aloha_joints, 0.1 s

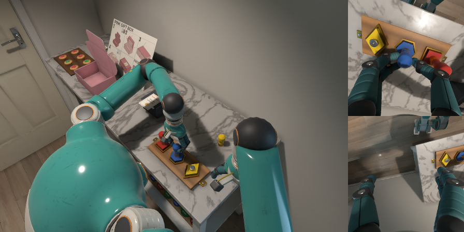R joints 154 99 -82 117 131 -114 -31, 330 -298 1141, 0 0 -100, 0 100 0, 126, tips 0 -75 146, 12 74 147, -12 74 147. L joints 117 47 -61 124 -74 98 -141, 345 31 961, 0 -1 -100, -41 91 0, 20, tips 0 18 144, 12 -20 146, -12 -17 145. Torso joints 388. Base. Camera 89 -449 1702, 33 61 -72, 85 -52 -6
[2.051, 0.826, -1.072, 2.160, -1.299, 1.705, -2.462, 0.16, 0.000, 0.018, 0.144, 0.012, -0.020, 0.146, -0.012, -0.017, 0.145, 2.691, 1.731, -1.433, 2.045, 2.290, -1.998, -0.541, 1.00, 0.000, -0.075, 0.146, 0.012, 0.074, 0.147, -0.012, 0.074, 0.147, 0.388, 0.000, 0.000, 0.000]

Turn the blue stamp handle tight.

[2.046, 0.819, -1.072, 2.160, -1.303, 1.707, -2.496, 0.04, 0.000, -0.012, 0.128, 0.012, 0.008, 0.134, -0.012, 0.004, 0.137, 2.692, 1.732, -1.432, 2.045, 2.291, -1.998, -0.542, 1.00, 0.000, -0.075, 0.146, 0.012, 0.074, 0.147, -0.012, 0.074, 0.147, 0.389, 0.000, 0.000, 0.000]
